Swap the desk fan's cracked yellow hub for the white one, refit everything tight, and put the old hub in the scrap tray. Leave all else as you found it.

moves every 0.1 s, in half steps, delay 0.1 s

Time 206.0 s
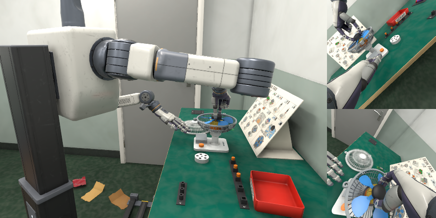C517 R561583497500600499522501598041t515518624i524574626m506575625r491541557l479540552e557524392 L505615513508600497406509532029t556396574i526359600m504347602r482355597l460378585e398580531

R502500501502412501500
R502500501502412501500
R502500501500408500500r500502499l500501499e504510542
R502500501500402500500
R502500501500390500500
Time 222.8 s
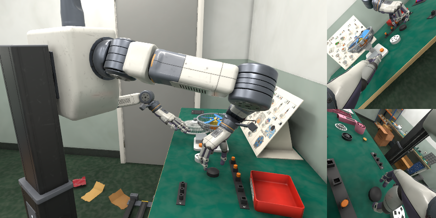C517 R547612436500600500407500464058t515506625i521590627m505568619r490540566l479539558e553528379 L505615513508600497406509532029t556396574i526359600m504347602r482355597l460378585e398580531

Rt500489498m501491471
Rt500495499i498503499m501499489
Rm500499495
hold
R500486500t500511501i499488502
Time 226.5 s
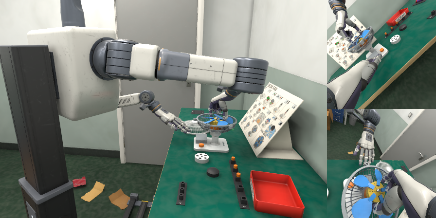C517 R563589499500600500446500584046t515505624i515588625m506543574r490540566l479539560e558525403 L505615513508600497406509532029t556396574i526359600m504347602r482355597l460378585e398580531

R500506500
hold
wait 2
Rt500514500i500487500
hold
Ri500489500
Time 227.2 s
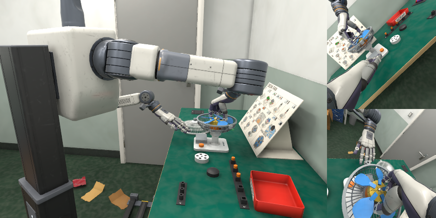C517 R563590499500600500446500584042t515508624i515586625m506543574r490540566l479539560e558526403 L505615513508600497406509532029t556396574i526359600m504347602r482355597l460378585e398580531

Rt501503500i501498500m500500499l500500499
Rt501509499i501492499m500500497r500500497l500500497
Rt502516498i502485498l501500497
R500490500t501516498m500500497r500500497
R500476500t501519497i501482497m500500497r500500497l501501498
R499460502m500500497r500500497l501500498
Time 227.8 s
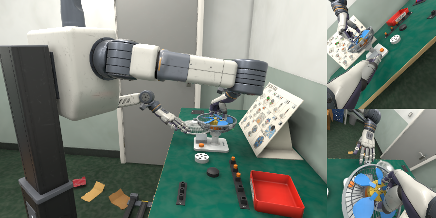C517 R563589499500600500446500584033t515513624i515580625m506543570r490540562l479539556e558525403 L505615513508600497406509532029t556396574i526359600m504347602r482355597l460378585e398580531

R498454499m500500497r500500497l500500498
R498448499m500500497r500500497l500500498
R500438500e503470497
R511434487500504500500m500500497r500501497l500501498
R531440460500512500500
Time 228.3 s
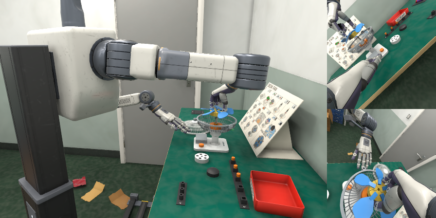C517 R563577499500600500446500584033t515514624i514580625m506544566r491540559l479540554e559522402 L505615513508600497406509532029t556396574i526359600m504347602r482355597l460378585e398580531

R553460430500522500500
R570484408500530500500m500501498r499501499l500501499
R577504398500534500500
R580520397500536500500
R579530401500534500500r500502499l500501499e480494427
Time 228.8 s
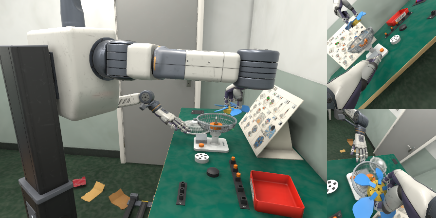C517 R579572478500600500467500594034t515514624i514580625m506545563r490541557l478541552e556518383 L505615513508600497406509532029t556396574i526359600m504347602r482355597l460378585e399580531

R575540404500534500500
R574550408500532500500
R571562409500530500500
R564576417500528500500
R559588426498526499500
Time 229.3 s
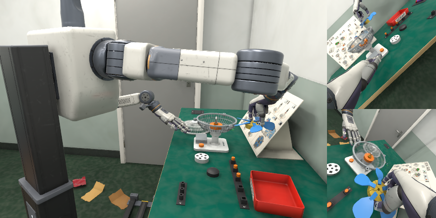C517 R596585457500600501492499600034t515514624i514580625m506545563r490543556l478542551e551519371 L505615513508600497406509532029t556396574i526359600m504347602r482355597l460378585e398581531

R548602439498522499500
R536610454500516500500
R524612468500510500500
R515606482501506498500
R507586492e507530528
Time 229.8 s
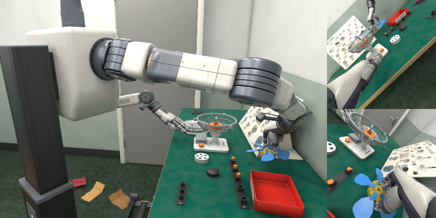C517 R604607447499600500504500600034t515514624i514580625m506545563r490543556l478542551e551524372 L505615513508600497406509532029t556396574i526359600m504347602r482355597l460378585e398581531

R501562496
R500538500
R498526499
R499514502
R500506500
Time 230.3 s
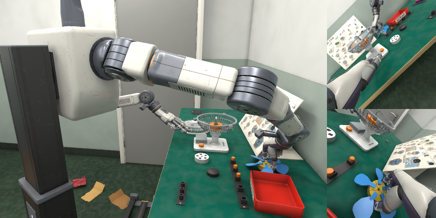C517 R604619446500600501504499600034t515514624i514580625m506545563r490543556l478542551e552530377 L505615513508600497406509532029t556396574i526359600m504347602r482355597l460378585e398580531

hold
R500500500
hold
Rt500514499i502486499
Rt500505500i501495500
R500498500t500499500i500501500
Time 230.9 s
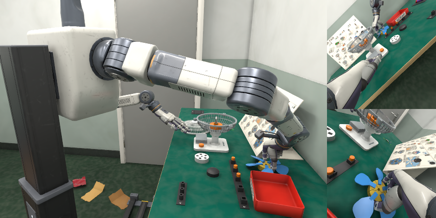C517 R604620446500600500504499600034t515513624i514580625m506545563r490543556l478542551e552530377 L505615513508600497406509532029t556396574i526359600m504347602r482355597l460378585e398580531

Rt500497500i499503500
R500494500t500499500i499501500
R500470500t500498500i500502500
R496446501499504502500t500492500i500508500m500499503r500499502l500499501
R477436504497520501500i501508500m500500506r500497503l501498505
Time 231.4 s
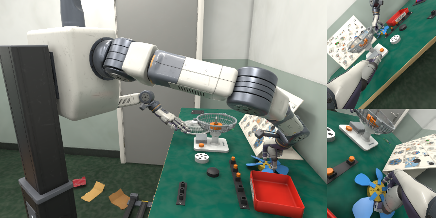C517 R604618446500600500504500600038t514511624i514583625m506545563r490543556l478542551e552530377 L505615513508600497406509532029t556396574i526359600m504347602r482355597l460378585e398580531

R452442510498536499500m500499507r500498506l500499503
R437456515500544500500t501498500m500500506r500499504l501498505
R439472516502544501500m500500505l500500503
R445488516502542501500r500500502
R448496515500540500500m500500502r500500502l500500502
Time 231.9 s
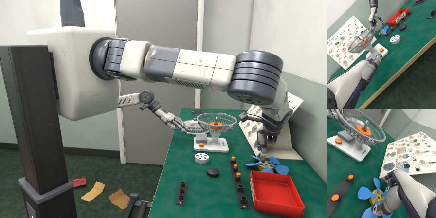C517 R594606448500600500529500596049t515503624i515591625m506544572r490540562l478540556e548520365 L505615513508600497406509532029t556396574i526359600m504347602r482355597l460378585e398580531

R448496515500540500500m500500501r500500502
R443498516499542502500r500500502
R441500515500546500500r500500502l501500501
R439502516500548500500r500500502
R436502517503552499500l500499501
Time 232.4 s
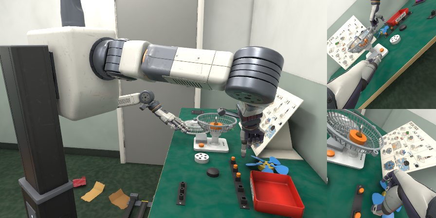C517 R580606452500600499562501579049t515503624i515591625m506544574r490540565l479540559e546519362 L505615513508600497406509532029t556396574i526359600m504347602r482355597l460378585e398580531

R422506522500564500500
R402510528500576500500
R388512534500584500500e539548593
R384518532500588500500
R394520529500584500500
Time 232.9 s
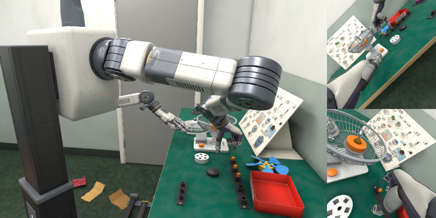C517 R559608458500600500594500534049t515503624i515591625m506544574r490540566l478539560e552528377 L505615513508600497406509532029t556396574i526359600m504347602r482355597l460378585e399580531

R404526525498574499500
R427528518498556499500
R449528511497538501500
R475518506
R489510502499508502500
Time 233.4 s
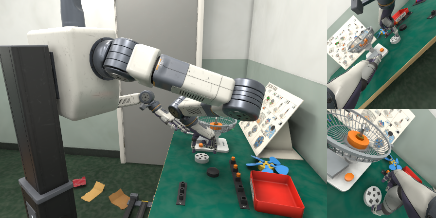C517 R541613463500600500599500487049t515503624i515591625m506544574r490540566l478539560e554542397 L505615513508600497406509532029t556396574i526359600m504347602r482355597l460378585e399580531

hold
R500502500500500500500
hold
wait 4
R501508503
R503516503
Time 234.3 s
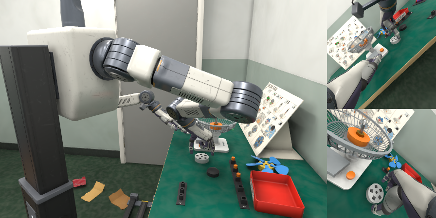C517 R540614463500600500599500485049t515503624i515591625m506544574r490540566l478539560e554542397 L505615513508600497406509532029t556396574i526359600m504347602r482355597l460378585e398580531

R503524503
R502526501
R499522502
R499516502
R500508500
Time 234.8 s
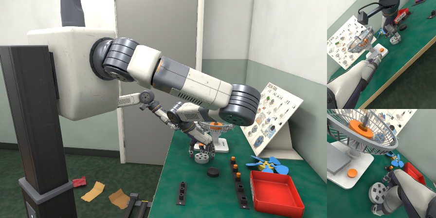C517 R541619463500600500599500485049t515503624i515591625m506544574r490540566l478539560e553544398 L505615513508600497406509532029t556396574i526359600m504347602r482355597l460378585e398580531

R500504500
Re502494505
hold
hold
hold
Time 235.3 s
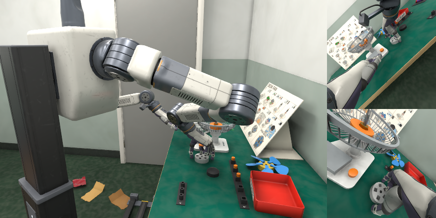C517 R541620463500600500599500485049t515503624i515591625m506544574r490540566l478539560e553544399 L505615513508600497406509532029t556396574i526359600m504347602r482355597l460378585e398580531

Rt500512500i500488500
hold
Rt500511500i500489500
Rt499500500i501498500
Rt500506500i501492500m500500499r500500499l501501498
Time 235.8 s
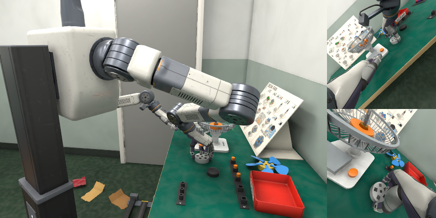C517 R541620463500600500599500485037t515511625i515582626m506544574r490540566l478539560e553544399 L505615513508600497406509532029t556396574i526359600m504347602r482355597l460378585e398580531

Rt501514499i502485499m500500497r500500497
R500484500t502517498i501483498l501501497
R500454500t502519497i501482497m500500497r500500497
R502420501m500500497r500500497l500500498
R500394500t501518498m500500497r500500497l500500498
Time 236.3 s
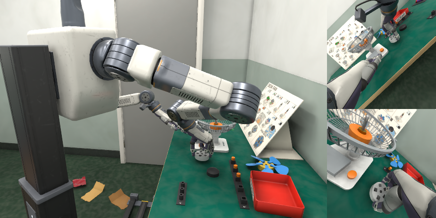C517 R541612463500600500599500485036t516511624i515580625m506544570r490540562l479540556e554541398 L505615513508600497406509532029t556396574i526359600m504347602r482355597l460378585e398580531

R502378501m500500497r500500497l500500498e514450492
R502372505e513448498
R512374519497500501500m500500497r500501497l500501498e514450509
R522386538e514446526
R537402562t501519498m500500497l500501498e516428549
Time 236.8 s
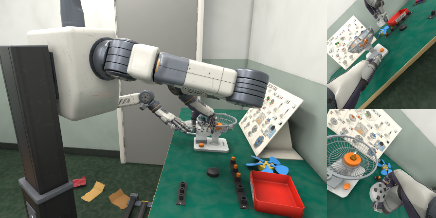C517 R543584466500600500599500485036t515511624i515580625m506544565r490541558l479541553e557530398 L505615513508600497406509532029t556396574i526359600m504347602r482355597l460378585e398580531

R551422582m500501498r499501498l500501498e513420562
R560444598e508430571
R565466607e502452577
R562490604m500500499r500502499
R559508594
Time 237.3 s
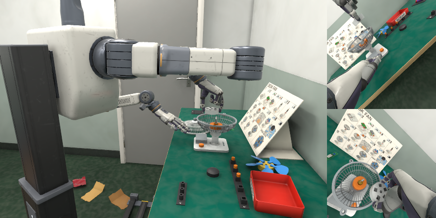C517 R554572486499600499599500485036t515511624i515580625m506545563r490542556l478542551e559517411 L505615513508600497406509532029t556396574i526359600m504347602r482355597l460378585e398580531

R545524570
R525538537
R509536512
R500524500
hold
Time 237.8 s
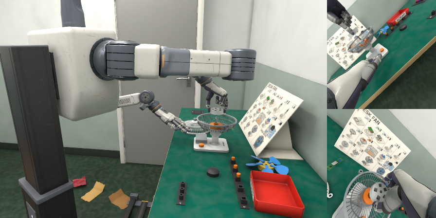C517 R562578497499600499599500485036t515511624i515580625m506545563r490543555l478542551e558519421 L505615513508600497406509532029t556396574i526359600m504347602r482355597l460378585e399581531

hold
hold
hold
hold
hold
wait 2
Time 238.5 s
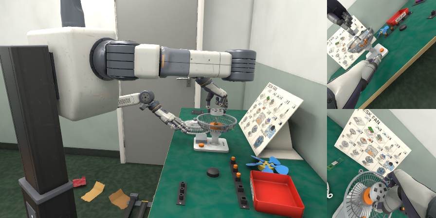C517 R562578497500600499599500485036t515511624i515580625m506545563r490543555l478542551e558520421 L505615513508600497406509532029t556396574i526359600m504347602r482355597l460378585e399581531

hold
R500508500
R501514498
R501514498
hold
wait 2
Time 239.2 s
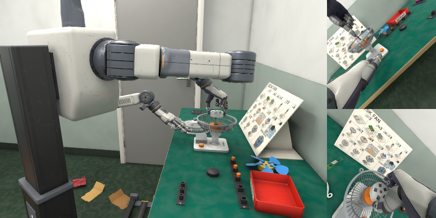C517 R562580497500600499599500485036t515511624i515580625m506545563r490543555l478542551e557521421 L505615513508600497406509532029t556396574i526359600m504347602r482355597l460378585e399581531

R500500500
R500504500
R500510500
R499512502
R499512502
R500512500
R500514500
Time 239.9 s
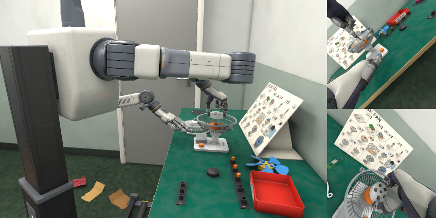C517 R562582497500600499599500485036t515511624i515580625m506545563r490543555l478542551e557522422 L505615513508600497406509532029t556396574i526359600m504347602r482355597l460378585e399581531

R500514500
R500512500
R498512499e499500502
R500512500e499500502
R500512500e499502502
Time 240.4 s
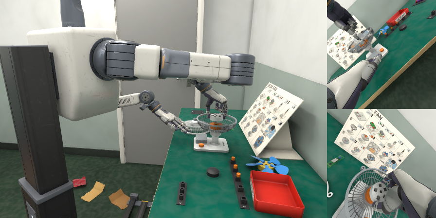C517 R562585497500600499599500485036t515511624i515580625m506545563r490543555l478542551e557523422 L505615513508600497406509532029t556396574i526359600m504347602r482355597l460378585e399581531

R500512500e499504502
R500512500
R500512500
R500514500
R500512500
